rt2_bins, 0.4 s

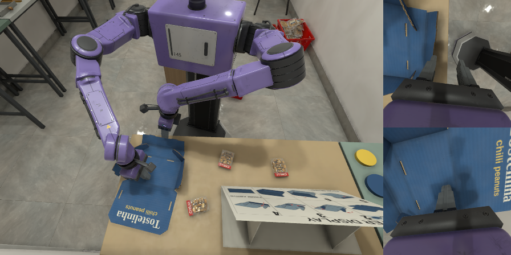R 589 -31 17, 0 21 -98, 100 9 2, 0. L 390 -22 53, 1 -18 -98, -99 -11 1, 50. Base. Camera 766 230 715, -52 -20 -83, -32 95 -3

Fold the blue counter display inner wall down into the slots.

0 128 128 128 128 128 128 255 144 130 138 128 128 128 116 128 128 128
